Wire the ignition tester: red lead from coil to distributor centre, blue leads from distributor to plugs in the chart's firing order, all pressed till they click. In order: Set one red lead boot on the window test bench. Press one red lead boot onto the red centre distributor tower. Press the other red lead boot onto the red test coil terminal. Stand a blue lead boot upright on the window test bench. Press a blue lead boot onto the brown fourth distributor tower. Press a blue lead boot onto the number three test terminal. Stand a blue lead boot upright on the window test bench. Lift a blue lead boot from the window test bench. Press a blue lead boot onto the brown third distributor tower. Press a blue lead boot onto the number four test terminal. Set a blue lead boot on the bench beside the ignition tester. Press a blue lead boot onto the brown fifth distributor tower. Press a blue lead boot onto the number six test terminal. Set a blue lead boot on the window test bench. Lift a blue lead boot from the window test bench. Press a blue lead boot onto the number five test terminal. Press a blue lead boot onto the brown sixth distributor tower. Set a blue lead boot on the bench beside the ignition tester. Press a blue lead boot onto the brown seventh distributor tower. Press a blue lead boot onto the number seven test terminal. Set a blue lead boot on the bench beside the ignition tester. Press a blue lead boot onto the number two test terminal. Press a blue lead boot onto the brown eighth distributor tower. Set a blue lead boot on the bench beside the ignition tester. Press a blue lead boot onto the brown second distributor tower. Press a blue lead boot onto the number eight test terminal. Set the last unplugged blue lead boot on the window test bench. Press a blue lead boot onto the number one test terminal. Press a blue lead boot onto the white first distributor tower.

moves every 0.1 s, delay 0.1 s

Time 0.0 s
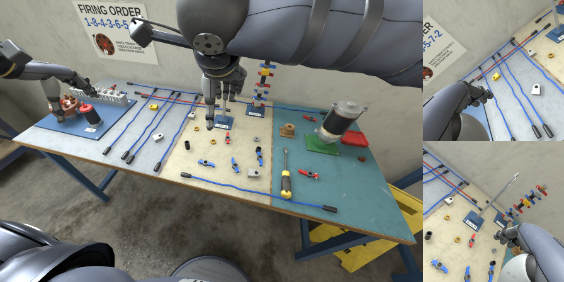C548 R500556323500600500525500597096t515488623i521606624m504606625r487607622l472604602e574518289 L406564338500600500475500403096t515512623i521394624m504394625r487393622l472396602e365566264

hold
R500498500 L500497500
R500492500e500492500 L500491500e500492500
R500483500e500483500 L500484500e500484500
R501476499e500478500 L501477499e500478500
R501473499e500476499 L501473499e500474501
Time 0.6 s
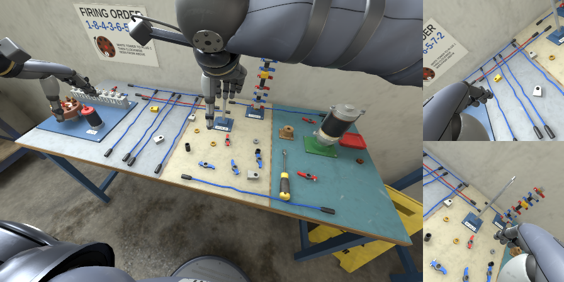C548 R500555323500600500525500597096t515488623i521606624m504606625r487607622l472604602e574517289 L406563338500600500475500403096t515512623i521394624m504394625r487393622l472396602e365565265

R500476500e500477499 L500475500e500476501
R500480500e500479500 L500479500e500480500
R500479500e500479500 L500479500e500479500
R500479500e500479500 L500479500e500479500
R500479499e500480500 L500479500e500479500
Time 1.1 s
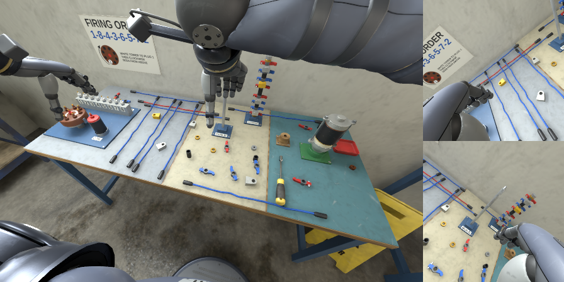C548 R500554323500600500525500597096t515488623i521606624m504606625r487607622l472604602e574517288 L406562338500600500475500403096t515512623i521394624m504394625r487393622l472396602e365564265

R500481499e500481500 L500481500e500481499
R500486500e501483501 L500486500e500485498
Re501490501
hold
hold
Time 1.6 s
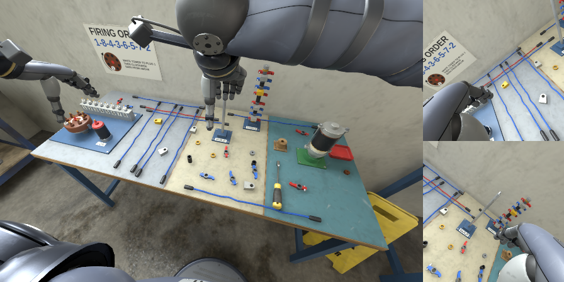C548 R500556323500600500525500597096t515488623i521606624m504606625r487607622l472604602e574518289 L406564338500600500475500403096t515512623i521394624m504394625r487393622l472396602e365566264

hold
hold
hold
Lr500502500
Li501500500m501500500r500520501l501508504
Li502500500r501552487l503537506
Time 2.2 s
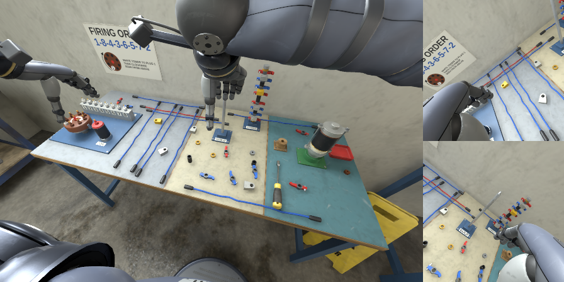C548 R500556323500600500525500597096t515488623i521606624m504606625r487607622l472604602e574517289 L406564338500600500475500403096t515512623i521394624m504394625r487398622l472397603e365565264

Lm502500500r502563458l507561486
Li502500500r502543447l506554460
Lr502515460l505528455
Lr501501486l501504473
Lr500500498l500500491
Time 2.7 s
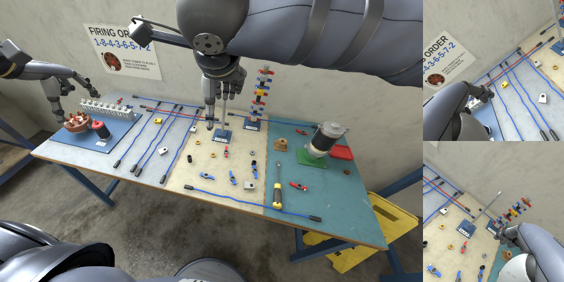C548 R500556323500600500525500597096t515488623i521606624m504606625r487607622l472604602e574517289 L406564338500600500475500403096t515512623i524395624m506394625r490460569l479462565e365565264

Lr500500498
Rr500499500 Ll500500498
Ri501500500m501500500r500480501l501492504
Ri502500500m502500500r501448487l503463506 Lr500500498l500500498
Rr502437457l507439486 Ll500500498
Ri502500500r502457447l506446460
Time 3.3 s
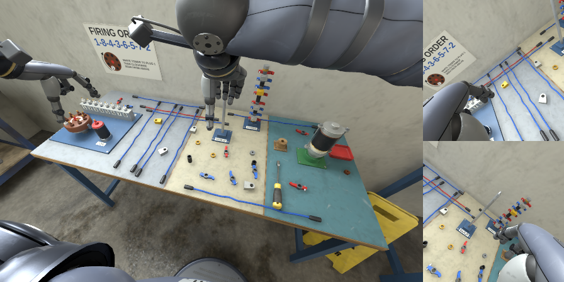C548 R500556323500600500525500597096t515488623i523605624m506606625r488555608l474566608e574517289 L406564338500600500475500403096t515512623i524395624m506394625r490460566l479461561e365565264

Rr502485460l505472455
Rr501499486l501496473
Rr500500498l500500491
Rr500500498
Rl500500498
R499501499499499501500
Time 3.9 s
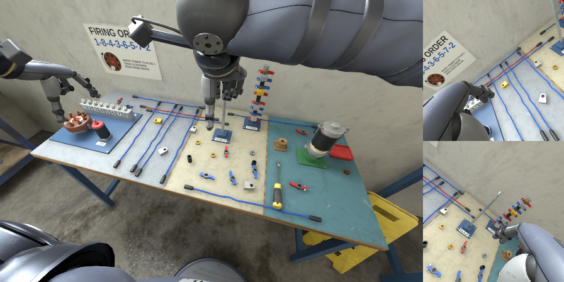C548 R500556323500600500525500597096t515488623i524605624m506606625r490540568l479539562e574517289 L406564338500600500475500403096t515512623i524395624m506394625r490460566l478461560e365565264

R497502497498499502500r500500498l500500498
R494504496498498503500l500500498e501498499
R492505495497498504500e501495498
R491506493496497505500e502496498
R489507492495497506500e502498498
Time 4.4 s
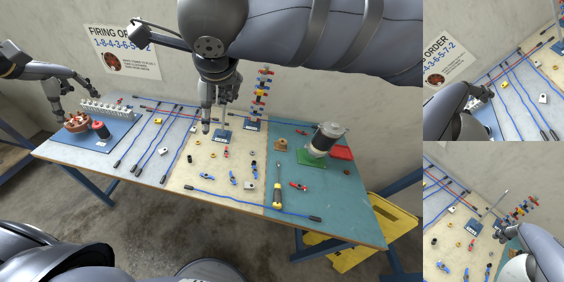C548 R496558321494600495521506598096t515488623i524605624m506606625r490540566l478539560e574517288 L406564338500600500475500403096t515512623i524395624m506394625r490460566l478461560e365566264

R487508490494497508500e502497498
R486509489493497509500e504496497
R484509487492496510500e504496497
R483508484491497511500e504497497
R481507483490498513500e504496497
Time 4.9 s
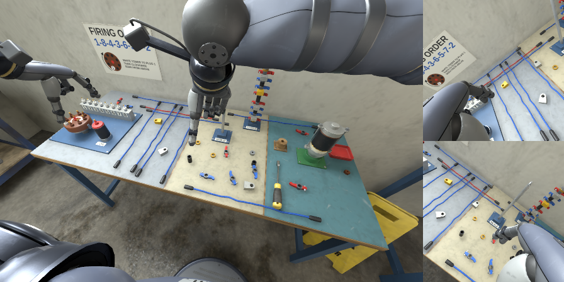C548 R487563314478596481513522597096t515488623i524605624m506606625r490540566l478539560e575515287 L406564338500600500475500403096t515512623i524395624m506394625r490460566l478461560e365566264

R480506482489498514500e504495496
R480504480487499515500e505495496
R479501479487500517500e505495495
R478498480486502518500e505494495
R478495481485503519500e505494495
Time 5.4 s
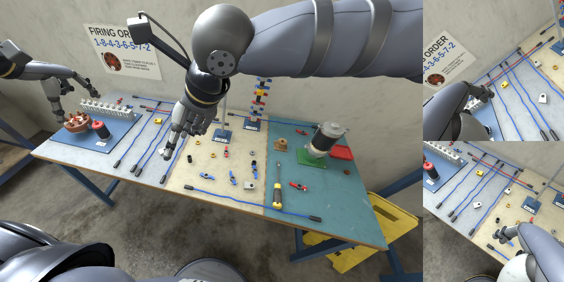C548 R475564302452578460502546589096t515488623i524605624m506606625r490540566l478539560e577512285 L406564338500600500475500403096t515512623i524395624m506394625r490460566l478461560e365565264

R478491484484505521500e506494494
R479487487483507522500e506494494
R480483491483510522500e506494494
R481479496483512523500e506493494
R484476502483514524500e506493493
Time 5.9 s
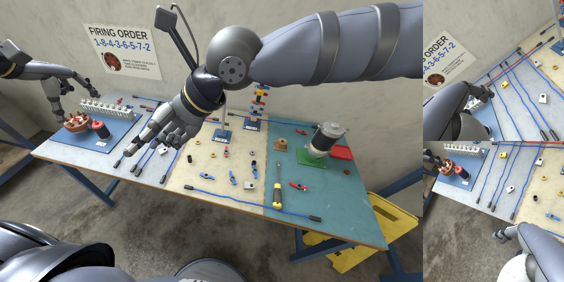C548 R462554296421538452490569571096t515488623i524605624m506606625r490540566l478539560e580508281 L406564338500600500475500403096t515512623i524395624m506394625r490460566l478461560e365566264

R488473510483517524500e506493493
R492470519482520525500e506494493
R497469528480522526500e506496494
R502473533479523523500e504498496
R504480534479521519500e502501500
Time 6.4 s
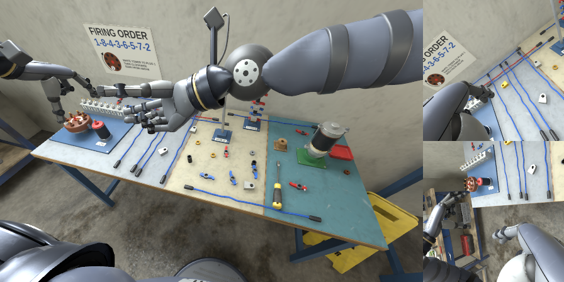C548 R458537309403485483478584550096t515488623i524605624m506606625r490540566l478539560e583505278 L406564338500600500475500403096t515512623i524395624m506394625r490460566l478461560e365566264

R503486531480517515500
R502492528480513512500
R502494526479511511500
R503496525479511510500
R503498525479511510500
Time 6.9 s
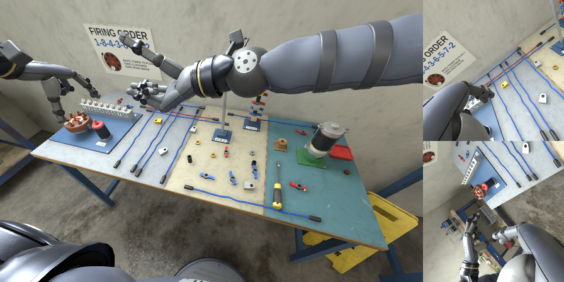C548 R460532326409463518467592523096t515488623i524605624m506606625r490540566l478539560e583509281 L406564338500600500475500403096t515512623i524395624m506394625r490460566l478461560e365566264

R503500525478511510500e498510507
R504502528476513511500e497511507
R506506535471518512500e494510508
R507513538466523511500e490506507
R509521536461528510500e485502507
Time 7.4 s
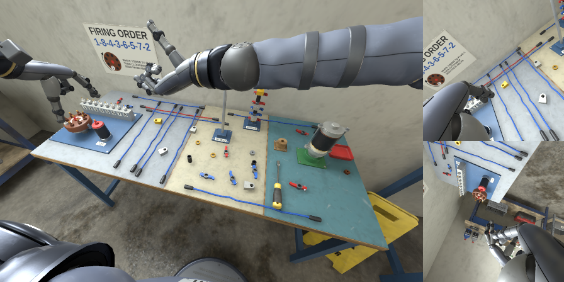C548 R463534344429465561451587492096t515488623i524605624m506606625r490540566l478539560e579513284 L406564338500600500475500403096t515512623i524395624m506394625r490460566l478461560e365565264

R512531532457533510500e481499506
R516538524455537509500e479498506
R522540514455539508500e480497504
R531534504457540508500e488496501
R549517499462540509500e505495496
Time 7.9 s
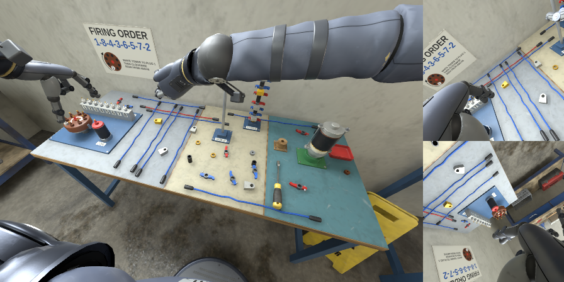C548 R476555356488526596423559475096t515488623i524605624m506606625r490540566l478539560e571512287 L406564338500600500475500403096t515512623i524395624m506394625r490460566l478461560e365565264

R568493499470536510500e528495489
R578474501479529510500e544496482
R577467499486522510500
R572467495489517509500
R566469490490514509500
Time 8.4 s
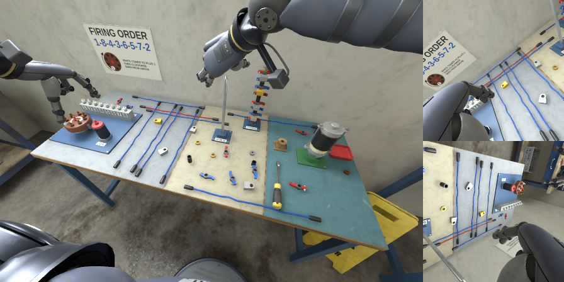C548 R518545353524564573406535500096t515488623i524605624m506606625r490540566l478539560e591511277 L406564338500600500475500403096t515512623i524395624m506394625r490460566l478461560e364566264

R561472486491513509500
R558475482491512509500
R555477479492510509500
R551479477493509509500
R546482476493508508500
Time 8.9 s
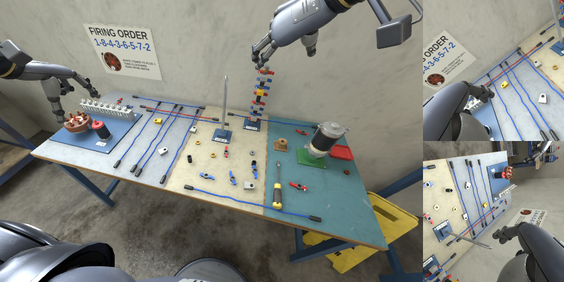C548 R545534343525577558403520514096t515488623i524605624m506606625r490540566l478539560e610514262 L406564338500600500475500403096t515512623i524395624m506394625r490460566l478461560e365566264

R541484475493506507500
R537486475494505507500
R534487476495505507500
R531489477496504507500
R527490477496503506500
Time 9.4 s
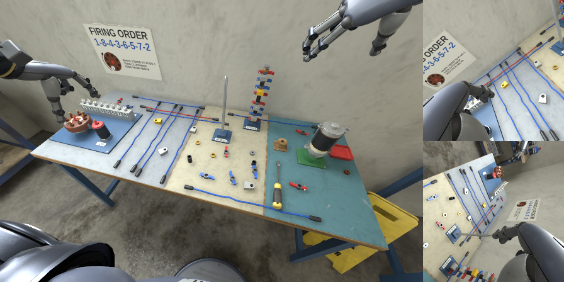C548 R565526329518586548403508521096t515488623i524605624m506606625r490540566l478539560e621519249 L406564338500600500475500403096t515512623i524395624m506394625r490460566l478461560e365566264

R523493479496502505500
R519493481497502504500
R516495484498502504500
R513495486498501503500
R511497488498501502500
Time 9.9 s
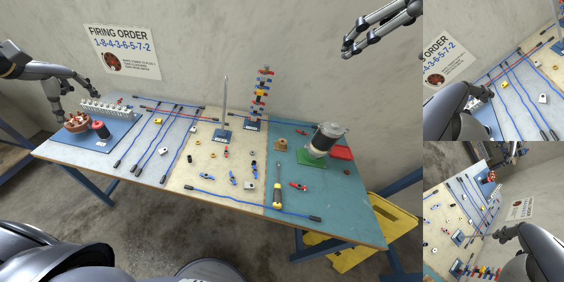C548 R574523319512589543403502524096t515488623i524605624m506606625r490540566l478539560e626523240 L406564338500600500475500403096t515512623i524395624m506394625r490460566l478461560e365566264

R508498491499501502500
R505498494
hold
hold
hold
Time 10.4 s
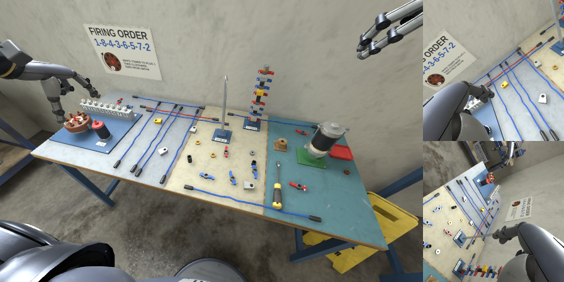C548 R577522316511590543403500525096t515488623i524605624m506606625r490540566l478539560e627524238 L406564338500600500475500403096t515512623i524395624m506394625r490460566l478461560e365566264

hold
Le502506504
Le505511510
Le506513511
R500500500 Le506513510
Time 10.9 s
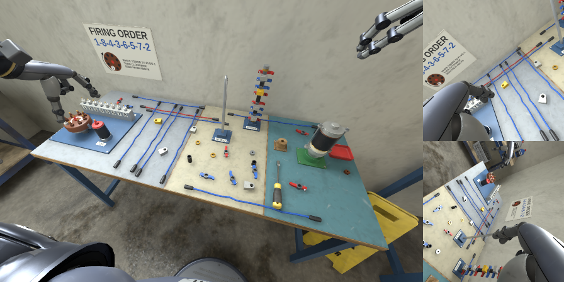C548 R577522316511590542403500525096t515488623i524605624m506606625r490540566l478539560e627524238 L406563338500600500475500403096t515512623i524395624m506394625r490460566l478461560e366569267

Le507514511
Le509515514
Le511515516
Le512516517
Le514516518
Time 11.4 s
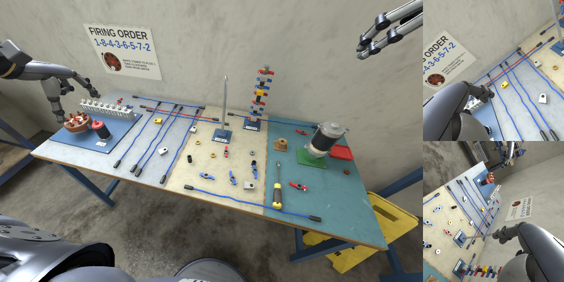C548 R577522316511590542403500525096t515488623i524605624m506606625r490540566l478539560e627524238 L406564338500600500475500403096t515512623i524395624m506394625r490460566l478461560e372577275

hold
Le504504505
hold
hold
hold
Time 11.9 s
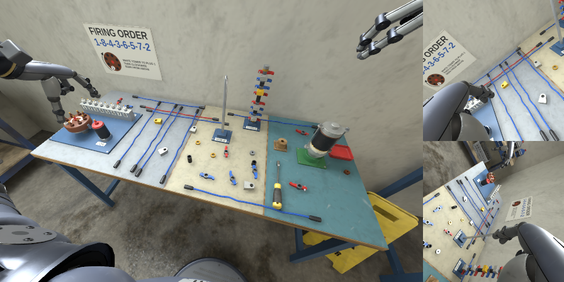C548 R577522316511590542403500525096t515488623i524605624m506606625r490540566l478539560e627524238 L406564338500600500475500403096t515512623i524395624m506394625r490460566l478461560e374580278

L502497500500502501500
R501501500501501500500 L504495501501505503500e493488496
R501502499502502500500 L507492501502508505500e489480492
R501502498503502499500 L509490501502510506500e487474490
R502501498504502499500 L512487501503513507500e487468490
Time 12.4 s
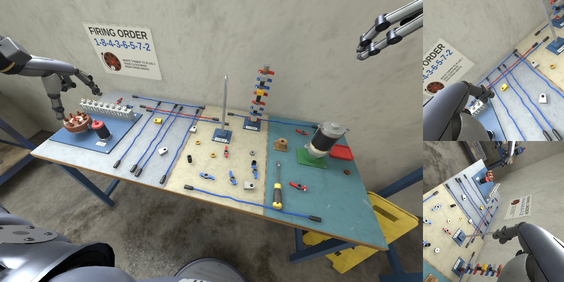C548 R577523316513589544404500527096t515488623i524605624m506606625r490540566l478539560e628525236 L409561339493600502465500406096t515512623i524395624m506394625r490460566l478461560e370572276

R502502498505502499500 L515486502504515508500e489467492
R501502498505503499500 L516485502505516508500e492467494
R501502499504503499500 L517484502505517507500e492465491
R501502499504502498500 L517484501505517506500e492460486
R501502499504502499500 L517485501505517506500e494455483
